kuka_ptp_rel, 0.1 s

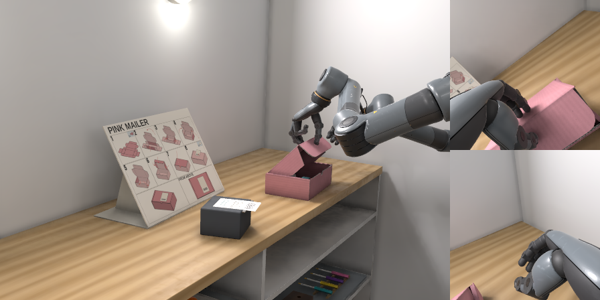R joints 7 35 -28 124 -9 -78 113, 581 -208 997, 56 37 -74, 55 -83 0, 18, tips 17 29 124, 25 64 125, 6 64 124, -14 64 121. L joints 55 26 -51 100 34 -98 69, 590 -7 1019, -15 -1 -99, -99 -6 15, 37, tips 17 -20 123, 26 -73 125, 6 -73 124, -13 -40 67. Torso joints 701. Base. Camera -143 1747 1406, 50 -84 -22, -85 -52 2

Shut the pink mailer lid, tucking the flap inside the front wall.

R: PTP_REL {A1 0.06, A2 0.00, A3 0.05, A4 -0.19, A5 0.12, A6 0.12, A7 -0.02}
R: GRIP(18.3)
L: PTP_REL {A1 -1.87, A2 1.35, A3 -3.07, A4 2.65, A5 -7.11, A6 2.37, A7 2.79}
L: GRIP(35.4)
